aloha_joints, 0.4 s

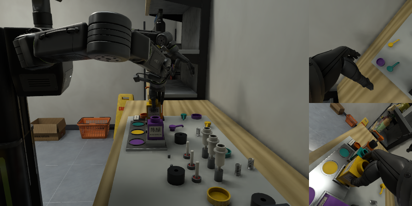R joints 101 51 -112 112 110 -41 -30, 458 -105 989, 0 0 -100, 17 98 0, 52, tips 13 7 105, 18 71 106, 3 71 105, -10 71 102, -23 67 92. L joints 110 31 -112 76 95 -48 23, 662 130 1092, 1 0 -100, -92 40 0, 81, tips 13 10 103, 18 -89 104, 3 -90 105, -11 -90 102, -24 -88 86. Torso joints 750. Base. Camera 275 -942 1217, 21 95 -24, 98 -22 0
[1.916, 0.548, -1.952, 1.328, 1.658, -0.843, 0.402, 1.00, 0.013, 0.010, 0.103, 0.018, -0.089, 0.104, 0.003, -0.090, 0.105, -0.011, -0.090, 0.102, -0.024, -0.088, 0.086, 1.768, 0.887, -1.954, 1.958, 1.917, -0.722, -0.528, 0.64, 0.013, 0.007, 0.105, 0.018, 0.071, 0.106, 0.003, 0.071, 0.105, -0.010, 0.071, 0.102, -0.023, 0.067, 0.092, 0.750, 0.000, 0.000, 0.000]

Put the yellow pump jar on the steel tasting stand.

[1.916, 0.548, -1.952, 1.327, 1.659, -0.843, 0.401, 1.00, 0.013, 0.010, 0.103, 0.018, -0.089, 0.104, 0.003, -0.090, 0.105, -0.011, -0.090, 0.102, -0.024, -0.088, 0.086, 1.750, 0.887, -1.958, 1.957, 1.903, -0.706, -0.537, 0.46, 0.013, 0.021, 0.104, 0.018, 0.064, 0.105, 0.003, 0.067, 0.105, -0.011, 0.067, 0.102, -0.023, 0.067, 0.092, 0.750, 0.000, 0.000, 0.000]
